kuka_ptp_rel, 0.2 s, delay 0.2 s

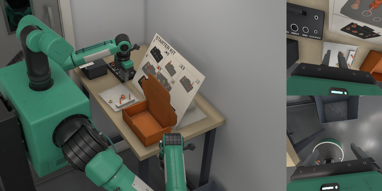R joints 31 41 -56 113 -132 95 -123, 460 -198 4, 0 0 -100, 0 -100 0, 110. L joints 35 42 -28 91 51 -104 22, 600 391 89, 0 0 -100, 0 -100 0, 26. Torso joints 746. Base. Camera -272 -1095 1436, 42 63 -65, 83 -56 0

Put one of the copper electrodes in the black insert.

L: PTP_REL {A1 1.20, A2 -0.64, A3 -4.34, A4 2.43, A5 0.83, A6 0.72, A7 5.09}
